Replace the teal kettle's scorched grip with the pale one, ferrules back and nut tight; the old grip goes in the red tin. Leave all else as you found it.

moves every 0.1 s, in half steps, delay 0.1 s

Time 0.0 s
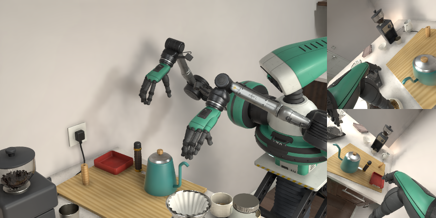C521 R493635627500600501425500434096t515488623i521606624m504606625r487607622l472604602e537647694 L524645536500600500576500565096t515512623i521394624m504394625r487393622l472396602e610617502

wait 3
Re505494505 Le502496500
R500502500e509490507 L500502500e504492499
Re511488510 Le504488501
Re513486510 Le504488501
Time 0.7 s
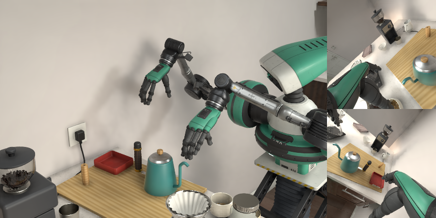C521 R492635626500600501425500434096t515488623i521606624m504606625r487607622l472604602e539645695 L524645536500600500576500565096t515512623i521394624m504394625r487393622l472396602e610616502

Re515486510 Le504488501
Re517482512 Le504484501
Re519480513 Le506480501
Re520476515 Le508478501
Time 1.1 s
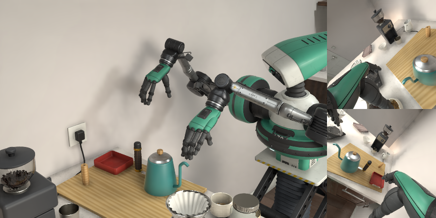C521 R492635626500600501425500434096t515488623i521606624m504606625r487607622l472604602e542641698 L524645536500600500576500565096t515512623i521394624m504394625r487393622l472396602e611612502

R502502500e520476515 L502504500e506480501
Re520474515 Le506478501
Re522470515 Le506474503
Re522468515 Le506474503
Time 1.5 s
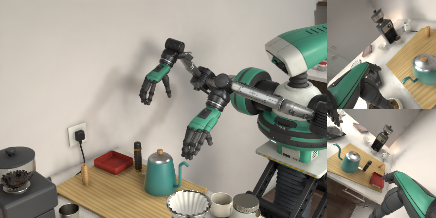C521 R493635627500600501425500434096t515488623i521606624m504606625r487607622l472604602e546635701 L524645536500600500576500566096t515512623i521394624m504394625r487393622l472396602e613607503

Re520472513 Le506476501
Re520470513 Le506474503
Re522466513 Le506474503
Re522466513 Le504474503
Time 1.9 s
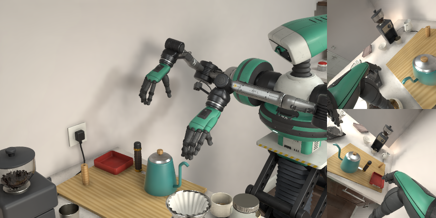C521 R493635627500600501425500434096t515488623i521606624m504606625r487607622l472604602e549630703 L524645536500600500576500565096t515512623i521394624m504394625r487393622l472396602e614603503

R502500500e520464513 Le504472503
Re519466511 Le504476503
Re517466510 Le502478502
Re515466508 Le502476502
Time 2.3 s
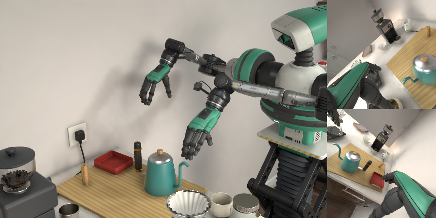C521 R493635627500600501425501434096t515488623i521606624m504606625r487607622l472604602e554621706 L524645536500600500576500565096t515512623i521394624m504394625r487393622l472396602e614596504

Re515466508 Le502476502
Re515464508 L500498500e502474502
Re515462508 Le502474502
Re515460508 Le500474502
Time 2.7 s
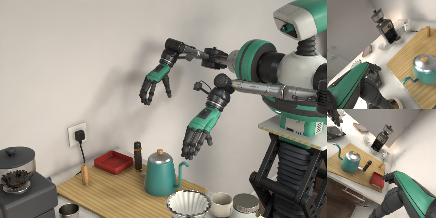C521 R493635627500600501425501434096t515488623i521606624m504606625r487607622l472604602e558613707 L524645536500600501576500566096t515512623i521394624m504394625r487393622l472396602e615590504

Re515458508 L502500500e500474502
Re513456508 Le500472502
Re511460506 Le498476502
R502500500e509468505 L500500500e498482502
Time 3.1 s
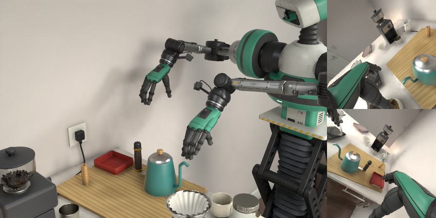C521 R493635627500600501425501434096t515488623i521606624m504606625r487607622l472604602e560604709 L524645536500600501575500566096t515512623i521394624m504394625r487393622l472396602e614585505

Re508474503 Le498484502
Re506482503
Re504480503 L500496500e500486502
R500500500e502484502 Le500492502
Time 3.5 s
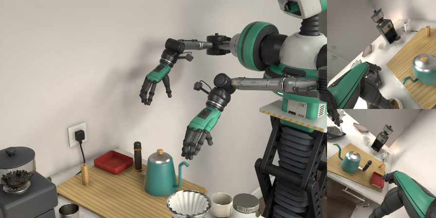C521 R493635627500600501425500434096t515488623i521606624m504606625r487607622l472604602e561600709 L524644536500600500576500566096t515512623i521394624m504394625r487393622l472396602e614582505

R500496500e502488500 L500496500e500492500
Re502492500 Le502494502
hold
hold
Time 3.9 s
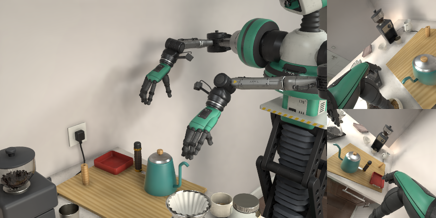C521 R493635627500600501425500434096t515488623i521606624m504606625r487607622l472604602e561596709 L524645536500600501576500566096t515512623i521394624m504394625r487393622l472396602e614580506

hold
hold
hold
E500503
E499521
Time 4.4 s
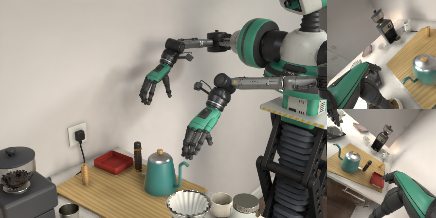C521 R493635627500600501425500434096t515488623i521606624m504606625r487607622l472604602e561597709 L524645536500600501576500566096t515512623i521394624m504394625r487393622l472396602e614581506

E498548
E498571
E498574
E499555
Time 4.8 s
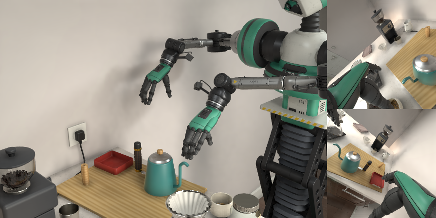C521 R493635627500600501425500434096t515488623i521606624m504606625r487607622l472604602e561597709 L524645536500600501576500566096t515512623i521394624m504394625r487393622l472396602e614581506

hold
hold
hold
hold
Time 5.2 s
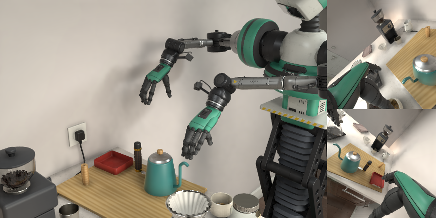C521 R493635627500600501425500434096t515488623i521606624m504606625r487607622l472604602e561597709 L524645536500600501575500566096t515512623i521394624m504394625r487393622l472396602e614581506

hold
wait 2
Re500510498
Re503532494
Re503546490
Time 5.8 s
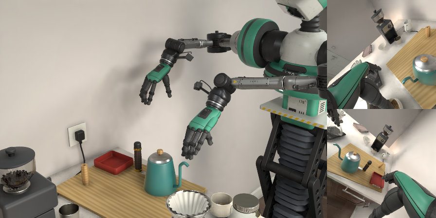C521 R493635627500600501425500434096t515488623i521606624m504606625r487607622l472604602e562600709 L524645536500600501575500566096t515512623i521394624m504394625r487393622l472396602e614580506

Re500544486
Re500546484
R500498500e500548482
Re501550478
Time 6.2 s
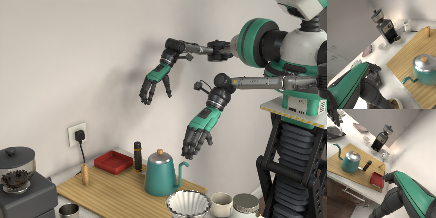C521 R493635627500600501425500434096t515488623i521606624m504606625r487607622l472604602e562610705 L524645536500600501575500566096t515512623i521394624m504394625r487393622l472396602e614580506

Re499552474
Re501554472
Re502550470
R500498498
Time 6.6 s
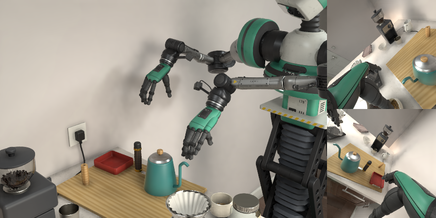C521 R493635627500600501425500434096t515488623i521606624m504606625r487607622l472604602e562621699 L524645536500600500575500566096t515512623i521394624m504394625r487393622l472396602e614580506

hold
hold
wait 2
B503499501
B511496503
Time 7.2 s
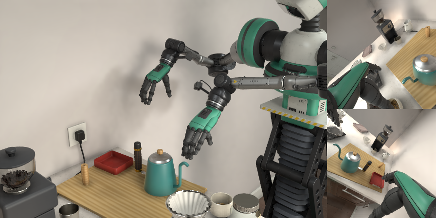C521 R493635627500600501425501434096t515488623i521606624m504606625r487607622l472604602e561622699 L524644536500600501575500566096t515512623i521394624m504394625r487393622l472396602e614580505

B521492506
B527489508
B529488508
B526490507
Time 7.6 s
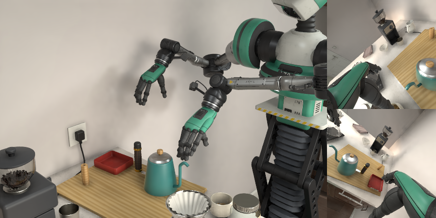C521 R483634621500600501426500433096t515488623i521606624m504606625r487607622l472604602e549622693 L516644531499600500574500567096t515512623i521394624m504394625r487393622l472396602e605580501

B519493505
hold
hold
hold
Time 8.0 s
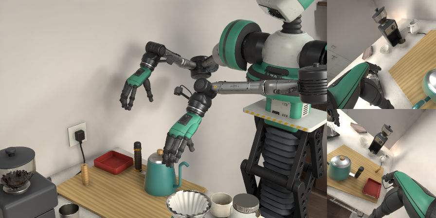C521 R475635616501600501427501432096t515488623i521606624m504606625r487607622l472604602e543622691 L509645526500600501573499568096t515512623i521394624m504394625r487393622l472396602e601580499

hold
hold
hold
hold
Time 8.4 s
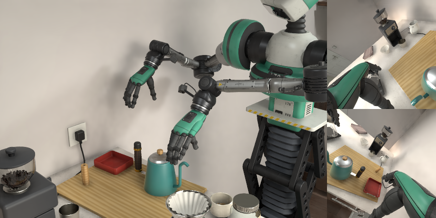C521 R476635617500600501427500432096t515488623i521606624m504606625r487607622l472604602e543622691 L510644527500600500573500568096t515512623i521394624m504394625r487393622l472396602e601580499

hold
hold
hold
hold
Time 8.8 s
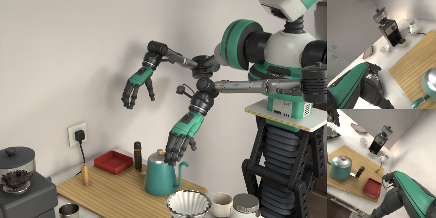C521 R476635616500600501427501432096t515488623i521606624m504606625r487607622l472604602e543622691 L510644527500600501573500568096t515512623i521394624m504394625r487393622l472396602e601580499

Lt517491502i501493497m500497500
Lt548461497i502480490m500484497r499492498l499498499
Lt559431479i504471482m500471491r498479491l496494496
Lt538412459i505469476m500462482r496474486l492488490
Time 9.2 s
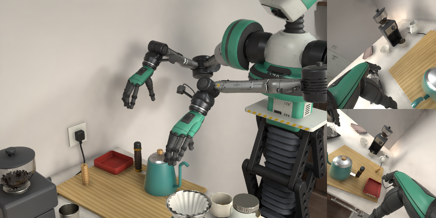C521 R476635616500600501427501432096t515488623i521606624m504606625r487607622l472604602e543622691 L510645527500600501573500568093t549491624i522383619m504384624r487388621l471395602e601580499

Lt499421455m500470481r496473481l491486487
Lt482450469l492487486
Lt484477485i500497496m501496495r499494495l495493493
Lt492495498i497509508m500505504r500502502
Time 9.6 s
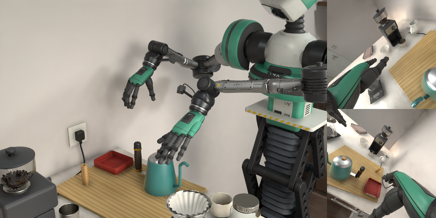C521 R476635617500600501427501432096t515488623i521606624m504606625r487607622l472604602e543622691 L510644527500600500573500568033t564402577i526359601m504348604r483358601l462381591e601580499

Lt495512509i491538524m499540521r501523514l500505504
Lt487528514i492570525m500588508r504572514l505540517
Lt477541509i495576512m502595472r506594479l514573499
Lt469543496i499548501m503564454r506573453l515571468
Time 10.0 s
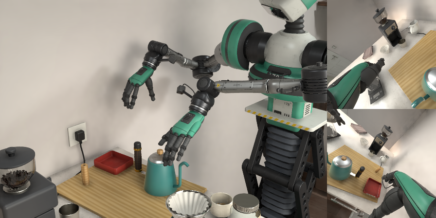C521 R476635616500600501427501432096t515488623i521606624m504606625r487607622l472604602e543622691 L510645527500600501573500568000t551417587i517415629m504416623r485409620l465404603e601580499

Lt476532495i499519497m502522465r503530452l505541456
Lt484517494i500505499l505511472
Lt495505498m500501494r500500492l504500492
Lt497502497m500500495l501499496
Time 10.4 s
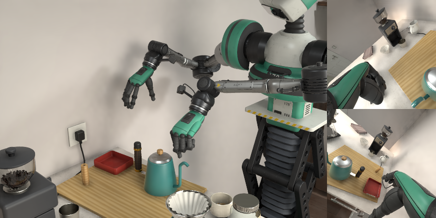C521 R476635616500600501427501432096t515488623i521606624m504606625r487607622l472604602e543622691 L510644527500600501573500568000t523454582i517448626m506457579r490460568l477462563e601580499

Rr500499500 Li500504499
Ri501500500m501500500r500480501l501492504 Ll500499498
Ri502500500m502500500r501448487l503463506 Lt499501500
Ri502500500r502437457l507439486
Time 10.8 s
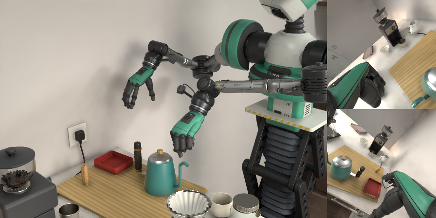C521 R476635616500600501427501432096t515488623i522605624m504606625r487594623l472599605e543622691 L510644527500600501573500568000t521455580i517452625m506456575r490460566l478461560e601580499

Rr502458447l506446460
Rr502486461l505473456
Rr501499487l501496474
Rr500500498l500500491
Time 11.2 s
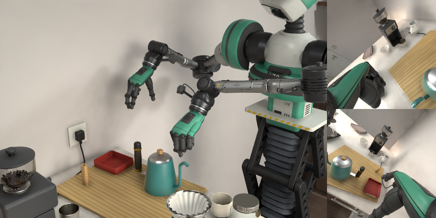C521 R476635616500600501427501432096t515488623i523606624m506606625r490540570l479538567e543622691 L510644527500600501573500568000t521456580i517452625m506456575r490460566l478461560e601580499

R500500498500502500500t500502501i501494501m500497500r500500497l500501494 L500500502
R500504486500510500500t500508501i501489501m500492500 L496498512497506506500
R498508473500518500500t500511501i500486501m500488500 L490498523496514512500
R496510459500526500500t500513501i500488500m500488500 L487498532496520516500
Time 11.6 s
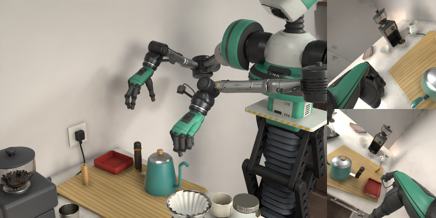C521 R476635614500600501423501436091t515493624i524597626m506601625r490540567l479539560e541621690 L509644529497600499576503565000t521456580i517452625m506456575r490460566l478461560e601581499

R498514449500534500500t500512500i500489500m500488500 L485498542493522519500
R498514445500536500500t500512500i500489500m500488500 L483498546492524523500
R496514447500536500500t500512500i500489500m500488500 L481500546492526523500
R496514447498536500500t500511500i500495500m501489500 L483498544493526521500e496506501
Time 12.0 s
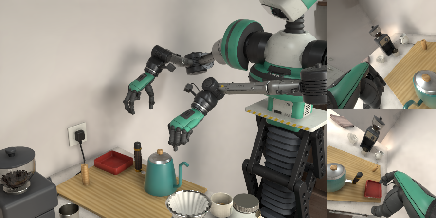C521 R475638603501600501410501456061t515508624i524582626m506585625r490540566l479539559e530613687 L505644538482598496584518551000t521456580i517452625m506456575r490460566l478461560e601582499

R498516449498536500500t500504500i500496500m501495500 L485498544493526521500e496502501
R496514459500534500500t500503500m500496500 L486498538493522519500
R495514465500530500500i500497500 L486500536495520517500
R496514461498528500500t500499500i500499500m500499500 L487500534495520517500
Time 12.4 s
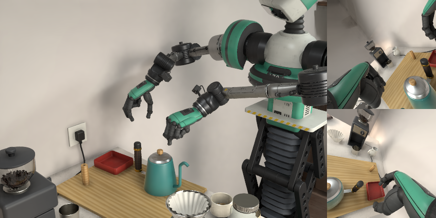C521 R474641594500600501402501481047t515515625i524577626m506577625r490540566l479539559e518606679 L501643547467594495588533534000t521456580i517452625m506456575r490460566l478461560e600584500

R498520457498532502500t500504499i500498499m500498499 L486502538493522519500
R499526455500536502500t500502500i500501500m501500500 L484504540492524523500
R498532459500536500500i500501500m500501500 L486512536492526523500
R499534465500534500500m500501500 L487518530492526523500e502530502
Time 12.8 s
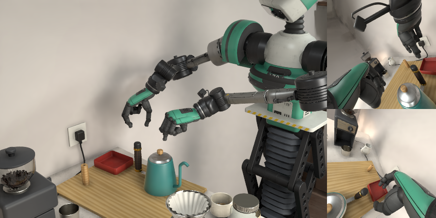C521 R473646585500600500400500506043t515518624i524576625m507576625r490540566l479539559e515620663 L498644555452588497586548517000t521456580i517452625m506456575r490460566l478461560e599589501

R500534474500528502500 L490524529494526523500
R500526484500520502500 L492530525495526521500
R501514494500510500500 L495532519493520517500
L496524512496514514500
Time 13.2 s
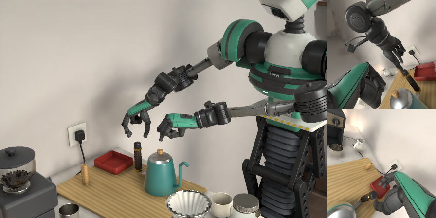C521 R473653579500600500403500525044t515518625i524576625m506576625r490540566l479539559e516625655 L495650561439579503579561498000t521456580i517452625m506456575r490460566l478461560e600598502

L499512506499508508500
hold
hold
hold
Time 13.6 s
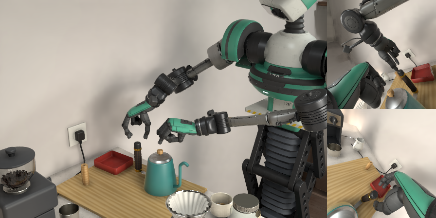C521 R473653580500600500403500525044t515518625i524576625m506576625r490540566l479539559e516625655 L495652562436576505576565494000t521456580i517452625m506456575r490460566l478461560e601601502

R500500500
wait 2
R500512500t500501500i500499500 L500506500
R500524500t500505500i500495500m500496500 L500514500
R500532500 L500516500
R498532498500502500500i500496500m500496501 L500516500
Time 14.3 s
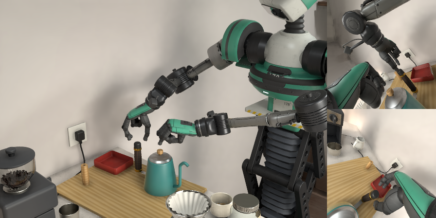C521 R473656580500600500403500525039t515520625i524573625m506574625r490540566l479539559e517626655 L495654562436576505576565494000t521456580i517452625m506456575r490460566l478461560e601602502

R500526500t500505499m500499500r500500499 L500514500
R500516500t501514497i499493499m500494499r500500497l500500498 L500512500
R500506500t499500500i500499500m500499500r499500500l500499500 L500508500e495498503
Rt499496501i500501500r500500501l500500501 Le496492501
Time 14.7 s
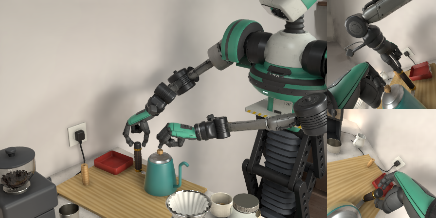C521 R473661580500600500403500526029t516527624i524570625m506571625r490540565l479539559e517627655 L494656562436576506576565494000t521456580i517452625m506456575r490460566l478461560e601604503

Rt499493501
R500500500t500497500
hold
L502504500
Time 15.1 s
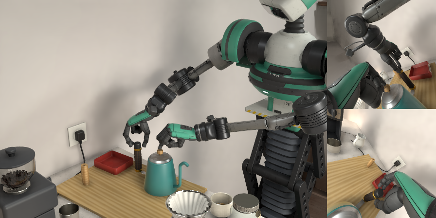C521 R473662579500600500403500526033t515523624i524571625m506571625r490540566l478539560e518627655 L494657562436576505576565494000t521456580i517452625m506456575r490460566l478461560e601603503

L502508500
L500508500
L500508500
L500508500
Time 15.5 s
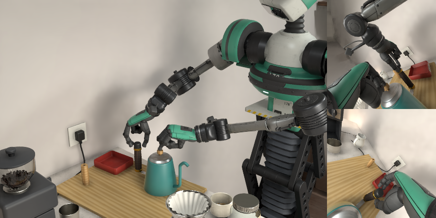C521 R473661579500600500403500526033t515523624i524571625m506571625r490540566l478539560e518627655 L495658562435576505576565494000t521456580i517452625m506456575r490460566l478461560e601604503

L500510500
hold
hold
Rt500502500i500498500m500497500 Li501503499
R496500499t500505500i500495500m500495500 L498512500i501504499
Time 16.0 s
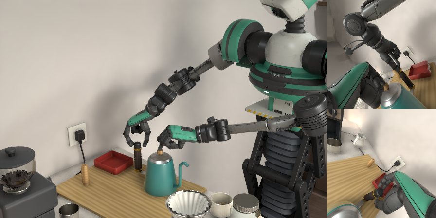C521 R473661579500600500403500526033t515523624i524570625m506571625r490540566l478539560e518627655 L495658562435576505576565494000t521456580i517450625m506456575r490460566l478461560e601605504

Rm500495500
R498502500500494500500t500504500i500495500m500495500
R498502500500474500500t500503500i500495500m500495500e496482528 Li500505498
R498502500500450500500t500503500i501500500 L498514500
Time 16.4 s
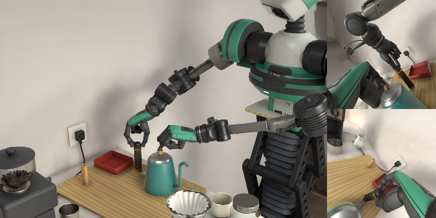C521 R473661579500600500402500518022t515528624i524565626m506564626r490540566l478539560e517626658 L495658562435576506576565494000t521456580i517451625m506456575r490460566l478461560e601605504

R500502502500422498500t500503500i500501500m500499500
R502500502498398498500t501518494i498490497m499491496r500500498l501500499
R502500500498388500500t504535484i497480493m499483491r500500497l501500497
R500498498498390500500t505538480i497476490m499480489e495410560
